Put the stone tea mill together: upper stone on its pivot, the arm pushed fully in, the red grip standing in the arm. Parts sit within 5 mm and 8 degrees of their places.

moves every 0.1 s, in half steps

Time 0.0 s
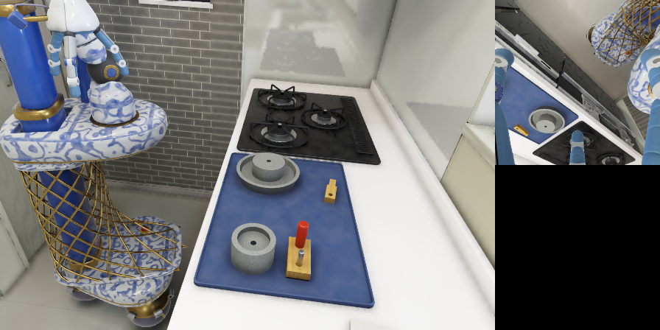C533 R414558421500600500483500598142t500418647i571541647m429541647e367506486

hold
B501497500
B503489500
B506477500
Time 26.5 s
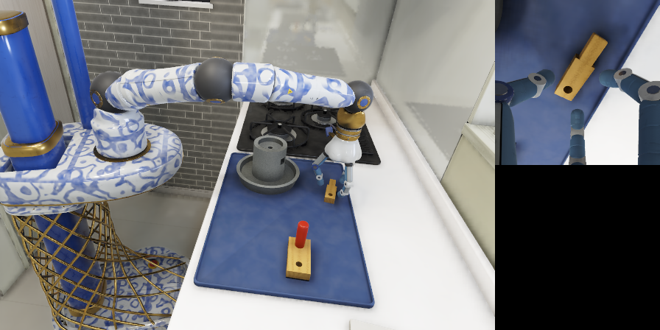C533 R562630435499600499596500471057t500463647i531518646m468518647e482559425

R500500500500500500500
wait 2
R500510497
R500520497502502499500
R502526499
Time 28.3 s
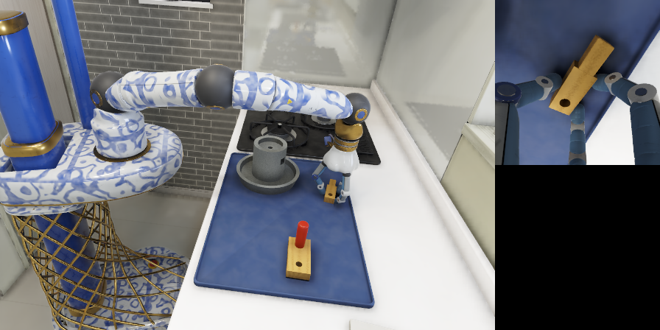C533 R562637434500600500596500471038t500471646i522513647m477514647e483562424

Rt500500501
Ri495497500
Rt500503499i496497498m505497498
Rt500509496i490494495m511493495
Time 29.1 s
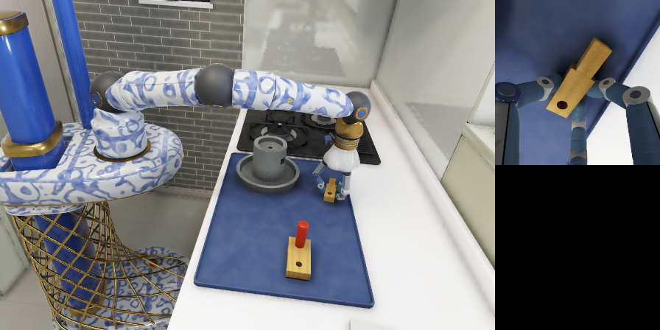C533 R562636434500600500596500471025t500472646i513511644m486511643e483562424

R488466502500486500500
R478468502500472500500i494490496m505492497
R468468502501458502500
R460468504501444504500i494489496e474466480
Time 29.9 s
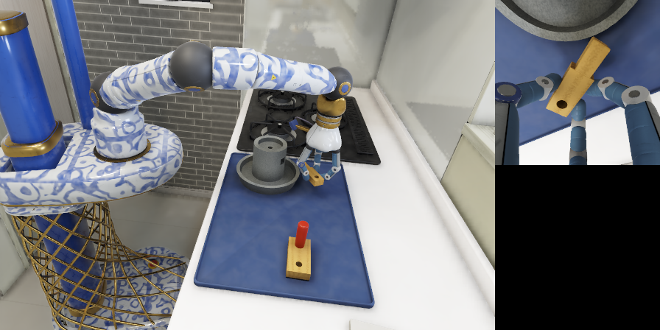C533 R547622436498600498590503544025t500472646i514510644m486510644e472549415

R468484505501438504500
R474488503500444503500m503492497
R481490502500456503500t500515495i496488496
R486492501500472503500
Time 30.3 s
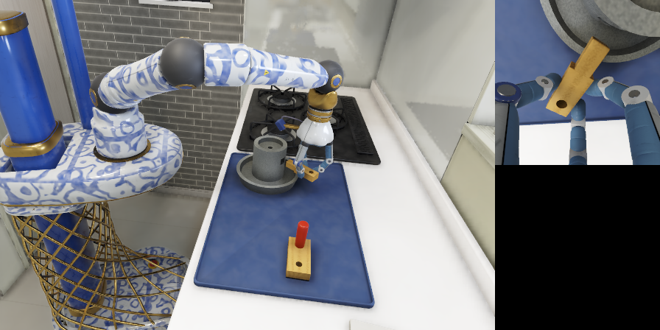C533 R542620436497600497567505574026t500471647i514509644m486509644e468547412

R493496501
Rt500514495i489493494m508494495
hold
R500500500500500500500
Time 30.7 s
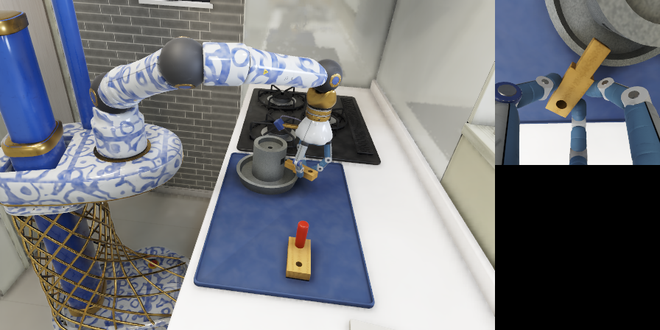C533 R541619436496600496565505576024t500472647i512510644m487510643e468547412

hold
R498500504498500501500i493491495
R496500508497500502500
R495500509497500502500
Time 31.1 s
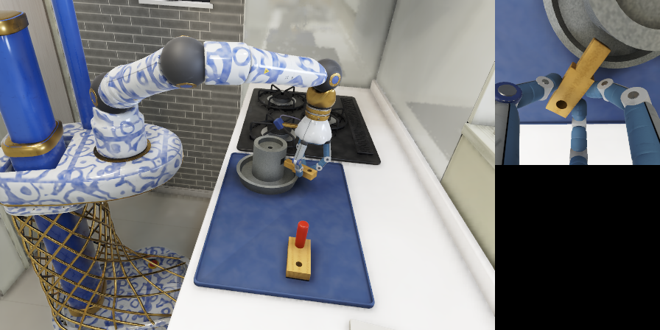C533 R541619438495600495564507576024t500472647i511510644m487510643e468546412

R492500509
R492500509500500503500
R489500509
R487500510
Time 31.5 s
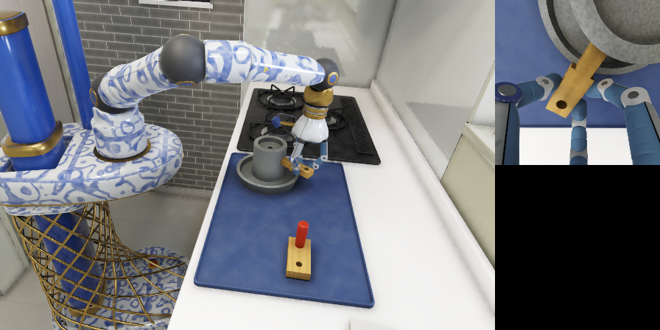C533 R539620439494600494564508576024t500472647i511510644m487510643e468546413

R486500511
R487500513t500514495i494490495m506493496
R489498512
hold
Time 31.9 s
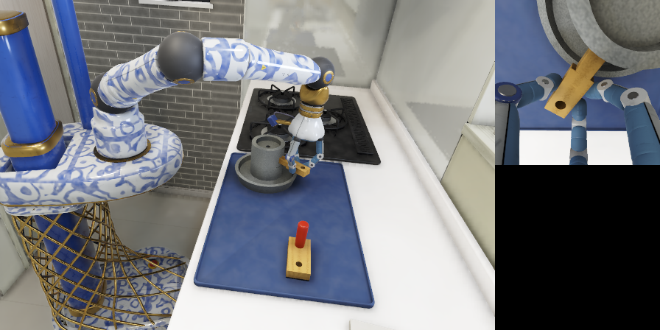C533 R537620441494600494564508576023t500472647i510511644m488510643e467544412

Ri496489496
hold
hold
R495494504493500491500
R494490505488500484500i496488496m505493497
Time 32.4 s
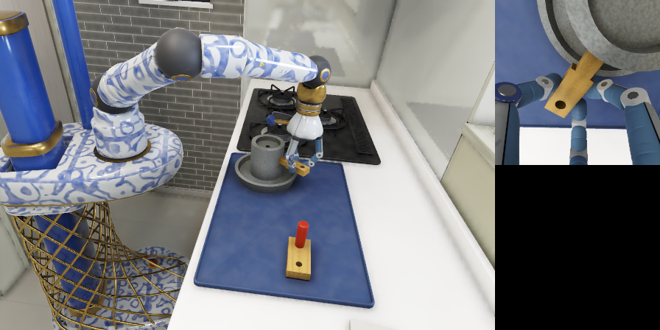C533 R536619441499600490565508576023t500472647i510510644m488509643e466543413

R495496504498500497500
R500506503511500514500
R503512500518500519500i497487495
R500512500517500518500
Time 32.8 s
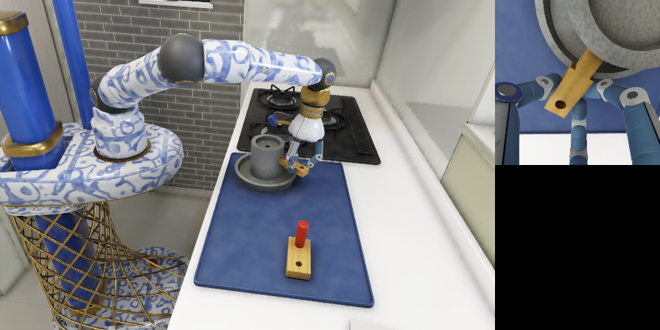C533 R536620442490600498564508576023t500471647i511510644m488509643e467545412

R497502502502500503500
R495492504490500490500
R495490504491500489500
Rt500515494i497487495m503493497
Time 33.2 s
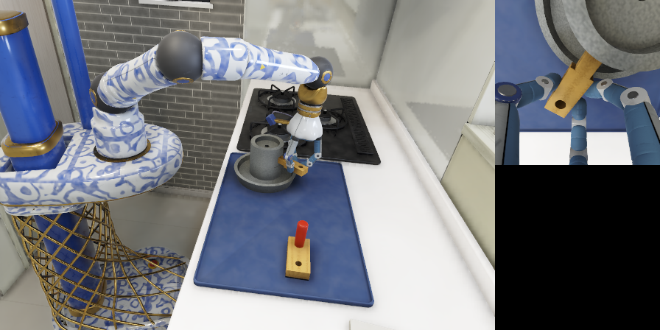C533 R536620442494600495564508576023t500471647i511510644m489509643e466544412

R500498500499500498500
hold
R500500500t500511496i496494497m502495498
R502500499t500504499i499497499m501498499
Rt500499500i501500500m499500500
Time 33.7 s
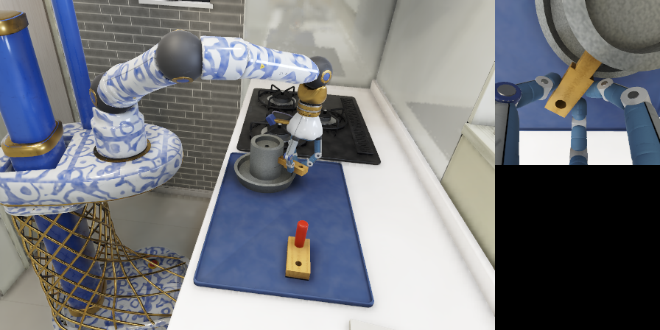C533 R536620442494600494564508576024t500470647i512510644m489509643e466544412

R502500499t500499500i501500500m499501500
Rt500498500i502501500m498501500
R500500497t500498500i502501500m497501500
Rt500495499i508504500m492504501
Rt500492500i518508502m485507503
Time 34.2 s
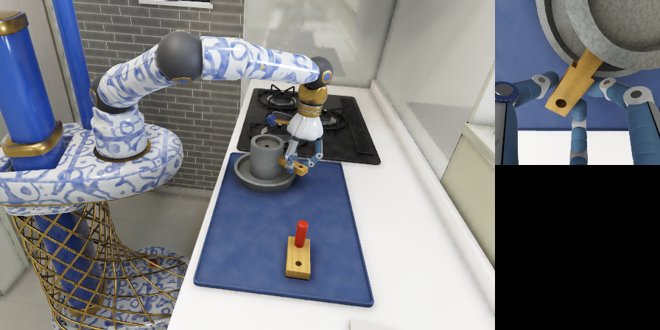C533 R536620442494600494564508576029t500468647i514512644m486511643e466544412

Rt500495500i518507502m485506503
Rt500499500i512504502
R500496500m493503501
R500482500t500496500i507503501m491505501
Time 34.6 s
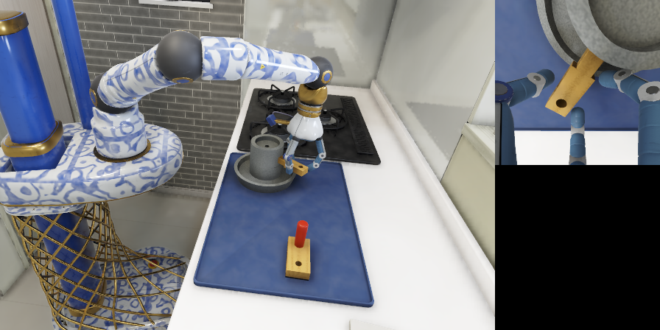C533 R536619442494600494564508576055t500463647i531518646m471517646e466544412

R500466500t500489500i511506500m488507500
R500456500t500484500i515508500m485509500
R496452498502500503500t500482500i516509500m483509500
R489450493507500505500t500482500i516510500m483509500
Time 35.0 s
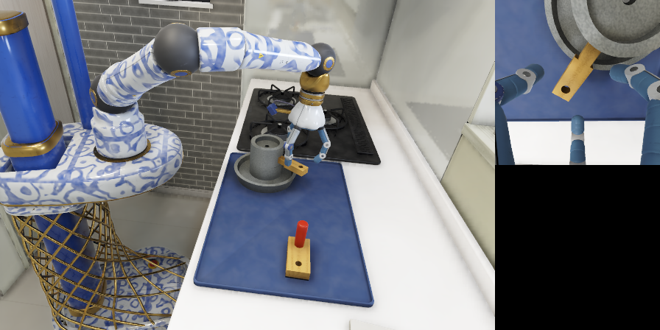C533 R536611442494600495564508576087t500447647i545526647m456526647e465541413

R482452487509502505500t500482500i516510500m483509500
R470468478512502508500t500487500i515509500m485509500
R462488474515502509500t500490500
R466516476515502509500t500494500
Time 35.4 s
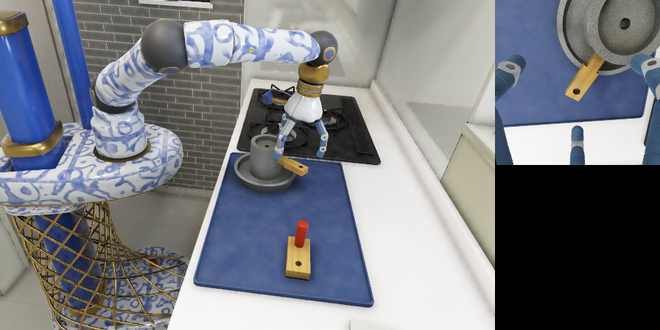C533 R529604438489599504565504576128t500429647i563537647m437536647e459539409

R476538483513500510500
R487544490513500510500
R492536493512502508500
R495526497509502505500
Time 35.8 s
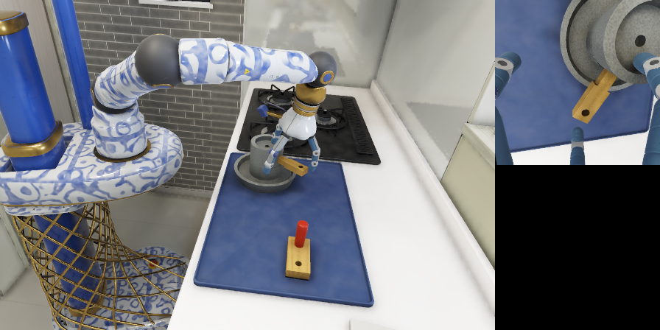C533 R526611435483598513565502576133t500425647i564537647m436537647e459545404

R499518498507500505500
hold
R500502500
hold
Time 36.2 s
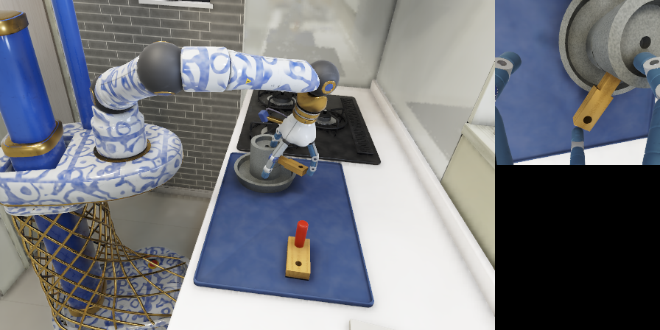C533 R525614435480597517565500576133t500425647i564537647m436537647e460547403

hold
R501504502501500502500t500503500i499499500m502499500
R502508503504500502500t500508500i495497500m506496500
R502506503504500502500t500508500i496498500m503498500
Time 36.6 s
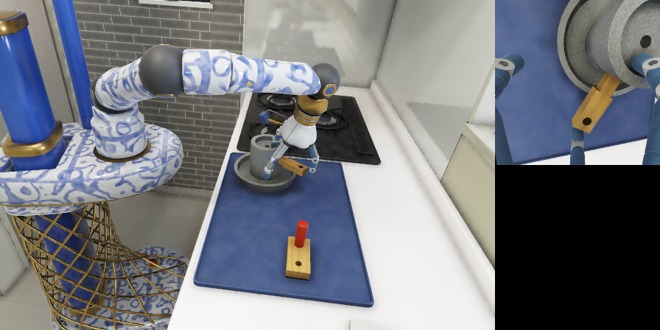C533 R526615435479596518565500576124t500430647i561536647m439535647e460548403

R500502503502500503500t500505501i493496502m507496502
Rt500497499i500500499m501500499
R500500503501500502500t500502499i496497499m499501499
Rt500508499i493496499
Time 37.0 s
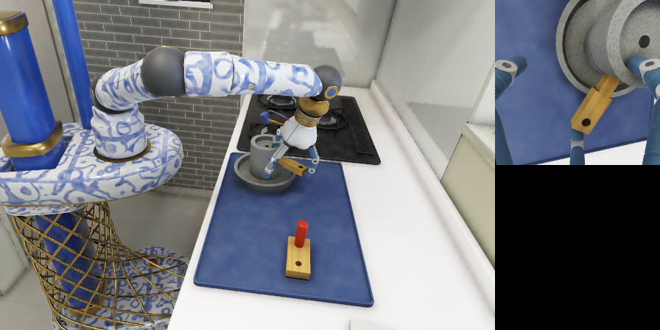C533 R525615436478595519565500576119t500433647i557533647m439535646e461549403

R500500503501500502500t500511500i491495500
R498500504t500509500i501501500m499501500
R500500503501498502500t500498501i495497501m507496502
R500500503501498502500t500505501i484491500m519489502
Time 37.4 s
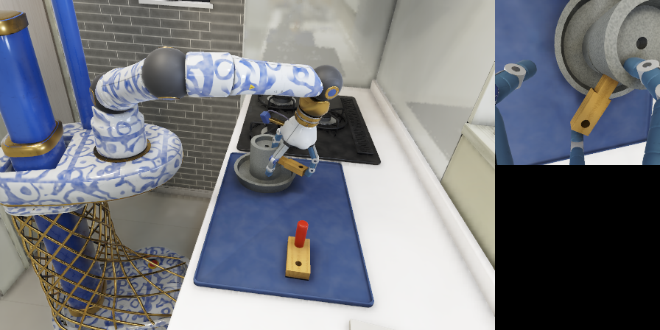C533 R525615436477595520565500576113t500442647i555532647m438535646e461550403

R500500503501500502500t500509501i479488500m525487502
R497502502502500503500t500519499i470483497m534483499
hold
Rt500510499i470485496m533488498
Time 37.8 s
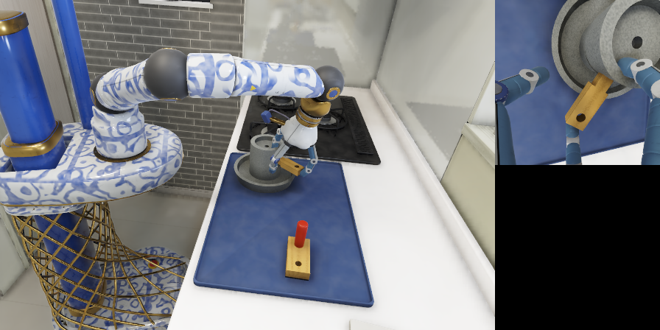C533 R525615437476595522565499576091t500456647i551526647m445523647e462550404

R496504501500498503500t500502500i472488497m528493499
R497504502501498504500t500501500i471488496m528493498
R498506501t500503500i469487495m529493497
R497506500t500504499i469487494m528493496
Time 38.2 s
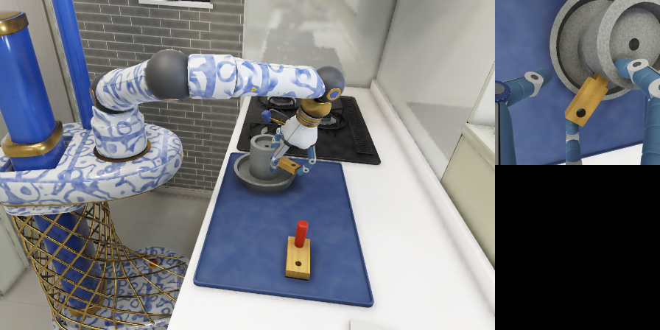C533 R525615438474594522565499576081t500460647i549523647m452519648e463551404

R497506500500500503500
R498508501t500499500i472489495m523496497
R498508501500498503500t500494501i477493497m517500499
R497508500500498503500i490499499m506502499
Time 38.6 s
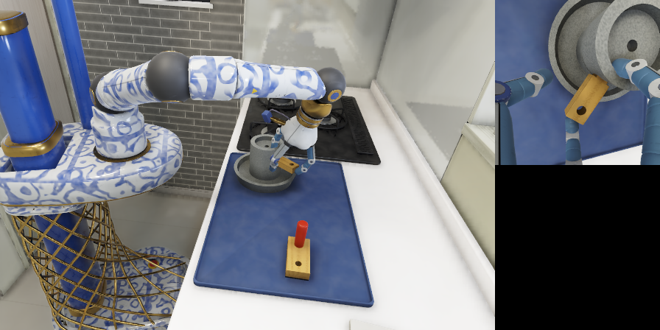C533 R525615438473593524565499576078t500459647i547521647m455517647e463551404

R498508501i488499499m507503499
R497508502500498503500t500498500i486498499m508503499
Ri484498499m510503499
Ri483497499m512503499
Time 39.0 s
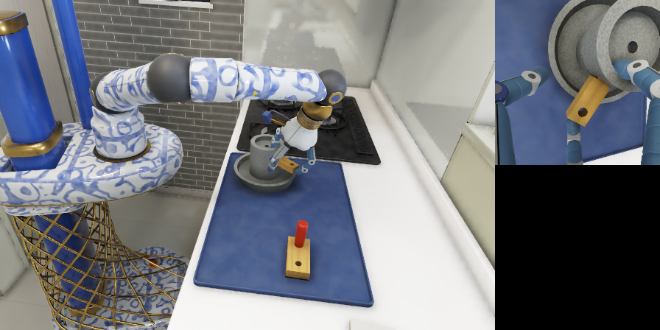C533 R525616438472593525564499577082t500456647i547523646m454520647e463552404

Ri481497499m514502499
Ri479497498m516502498
Ri477497498m518502498
Ri476496498m519502498
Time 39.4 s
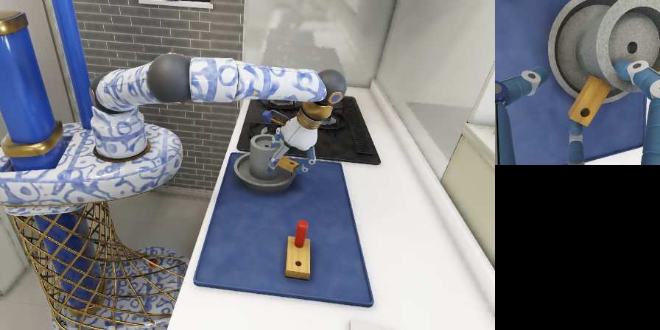C533 R524616438472593525564499577081t500456647i547524647m456523646e463552404

Ri474496497m520501498
Ri473495497m520500498
Ri471495497m521499498
Ri470495496m522498498
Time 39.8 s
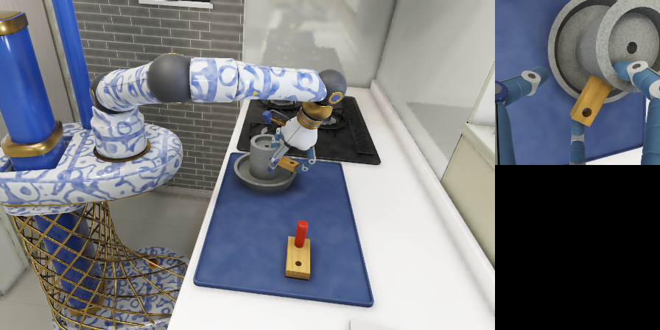C533 R524616438472593525564499577081t500456647i546524647m457526646e464552404

Ri468494495m523497497
Ri467494495m524495497
Ri466494494m525495496
Ri465493493m526494496
Ri464493493m527493496
Ri463493492m528493495
Ri461493491m529492495
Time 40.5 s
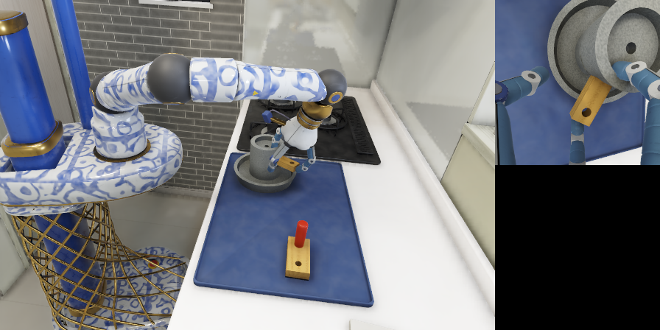C533 R524616439472593525564499577081t500456647i545523647m456525647e464552404

R500508500i460493490m530492494
Ri459492490m531492494
Ri458492489m532492494
Ri457492488m533491493
Ri456492488m534491493
Ri455491487m535491492
R499508498496502501500t500494500i459494489m531494494
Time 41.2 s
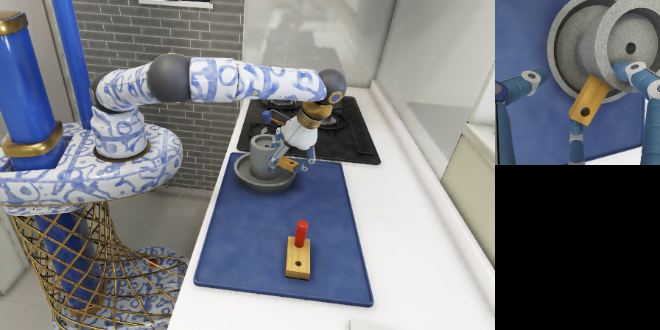C533 R525615439472593525564499577080t500456647i545523647m456523647e464552404

R494502499492506496500t500489500i463498491m527498496
R490498497488510492500t500486500i466500493m523500497
R492498496489506493500i468502493m522501497
Ri470502494m522500497
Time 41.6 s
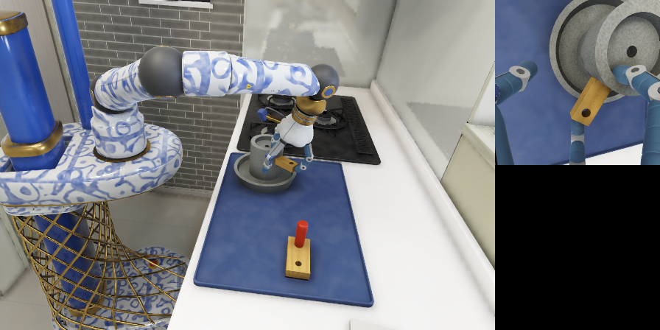C533 R523615438476594522567500574091t500442647i541526646m454527648e460549403

R502502499496502498500i473501495m522500497
Ri475501496m521500497
Ri477501497m520499497
Ri479502497m519499497
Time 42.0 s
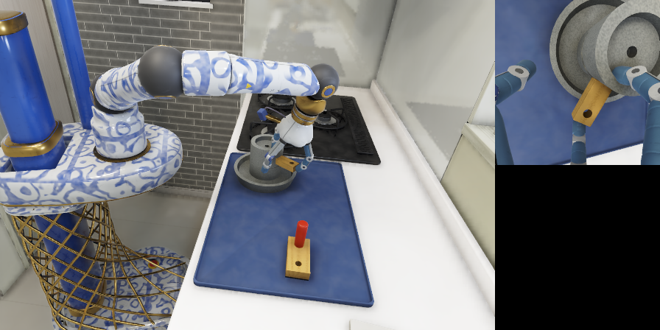C533 R523615438476594522567500574093t500441647i541527647m454530647e460549403

Ri481502498m518498498
Ri482502498m517498498
R503492500i484503499m516497498
R503476500t500503500i483500498m515496498
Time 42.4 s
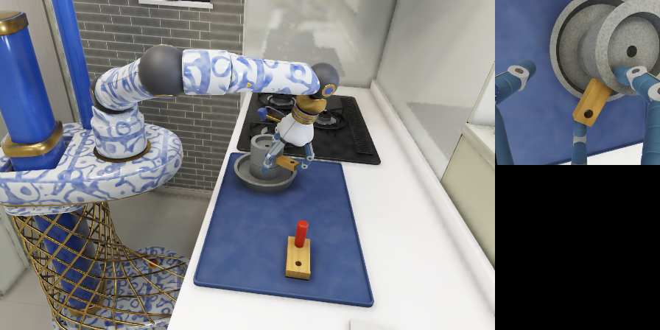C533 R523614438476595522567500574093t500441647i542528647m454531647e460548403

R503466482498502497500t500508499i496497499m502497499
R507464451496500495500t500514500i502497499m498498500
R513474420495500494500t500512500i502497499m497499500
R515488404493500491500t500512500i502499499
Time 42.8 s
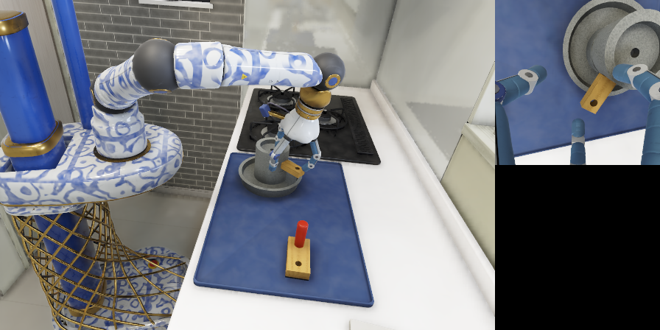C533 R525608426480596518567500574085t500455647i544526647m452528647e458546403

R513502398488498489500t500512500i503500500
R513506395486498486500t500512500
R514508396486498486500i500499500m500499500
R514510396486498486500t500505498i488493499m511493499
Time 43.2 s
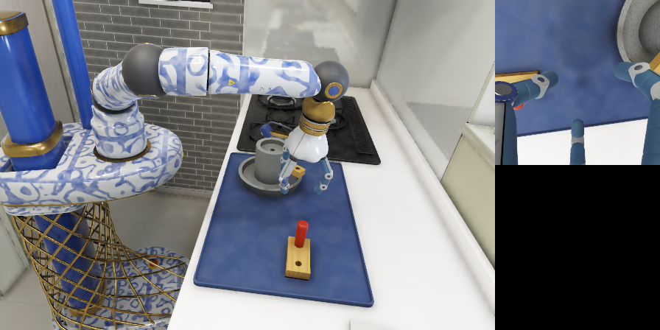C533 R529609403490599509566500575078t500467647i546526647m452528647e454547399

R514512402486498486500t500502500i498499500m502498500
R512512406486498486500t500503500i495497500m505497500
R510510423488498489500i494497500m506497500
R508506445493498491500i490494500m511494500
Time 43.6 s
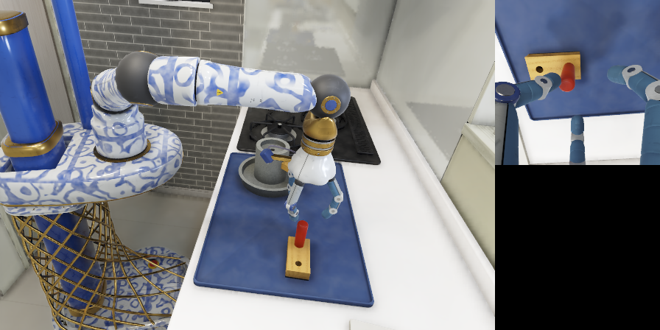C533 R531611385498600501565500576064t500471646i538522647m460523646e452550396

R505504471i489494500m510494500
Ri490494500m510494500
R502500499497500500500i495497500m510494500
Ri495497500m504498500
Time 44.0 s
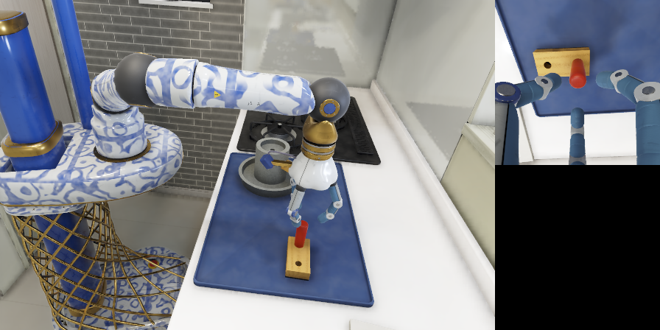C533 R532612382500600500565500576047t500471646i528516647m472516647e451551395

Rm504498500
R500506500t500507498i491495497m508495497
R498516501t500515495i483490493m517490493
R498526501t500501499i497498499m503498499
